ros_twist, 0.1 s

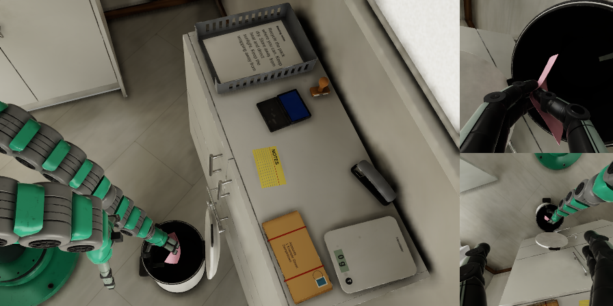R 647 -186 1004, 0 0 -100, -10 99 0, 126, tips 0 -75 146, 12 74 147, -12 74 147. L 735 -65 404, 53 -22 -82, -76 31 -57, 0, tips 0 3 145, 12 -5 147, -12 -2 146. Camera 867 -362 1943, 5 41 -91, 100 0 5

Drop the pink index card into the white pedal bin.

right_twist: {linear: {x: 0.000, y: 0.000, z: 0.000}, angular: {x: 0.00, y: 0.00, z: 0.00}}
right_gripper: {position: 0.126}
right_thumb: {thumb_x: 0.000, thumb_y: 0.000, thumb_z: 0.000}
right_index: {index_x: 0.000, index_y: 0.000, index_z: 0.000}
right_middle: {middle_x: 0.000, middle_y: 0.000, middle_z: 0.000}
left_twist: {linear: {x: 0.009, y: 0.001, z: -0.003}, angular: {x: 0.00, y: 0.00, z: 0.00}}
left_gripper: {position: 0.000}
left_thumb: {thumb_x: 0.000, thumb_y: 0.000, thumb_z: 0.000}
left_index: {index_x: 0.000, index_y: 0.000, index_z: 0.000}
left_middle: {middle_x: 0.000, middle_y: 0.000, middle_z: 0.000}
